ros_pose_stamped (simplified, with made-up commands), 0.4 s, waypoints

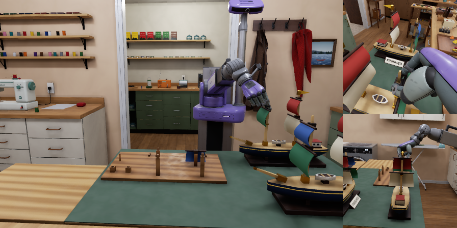R 659 336 238, -14 52 -84, 96 27 0, 0, tips 15 36 121, 16 62 122, 7 32 70, -8 28 64, -17 31 56. Base. Camera 1688 287 406, -92 -33 -20, -34 94 0
pose: {position: {x: 0.6589, y: 0.3355, z: 0.2382}, orientation: {x: -0.581, y: -0.764, z: -0.170, w: 0.222}}
gripper: {position: 0.0000}
thumb: {thumb_x: 0.0151, thumb_y: 0.0365, thumb_z: 0.1215}
index: {index_x: 0.0157, index_y: 0.0622, index_z: 0.1222}
middle: {middle_x: 0.0071, middle_y: 0.0321, middle_z: 0.0696}
ring: {ring_x: -0.0078, ring_y: 0.0283, ring_z: 0.0641}
little: {little_x: -0.0170, little_y: 0.0312, little_z: 0.0564}
base: {forward: 0.0000, left: 0.0000, turn_left: 0.000}

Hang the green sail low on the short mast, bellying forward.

pose: {position: {x: 0.6593, y: 0.3356, z: 0.2276}, orientation: {x: -0.575, y: -0.768, z: -0.166, w: 0.226}}
thumb: {thumb_x: 0.0165, thumb_y: 0.0503, thumb_z: 0.1163}
index: {index_x: 0.0179, index_y: 0.0477, index_z: 0.1183}
middle: {middle_x: 0.0070, middle_y: 0.0320, middle_z: 0.0694}
ring: {ring_x: -0.0079, ring_y: 0.0284, ring_z: 0.0627}
little: {little_x: -0.0166, little_y: 0.0312, little_z: 0.0571}
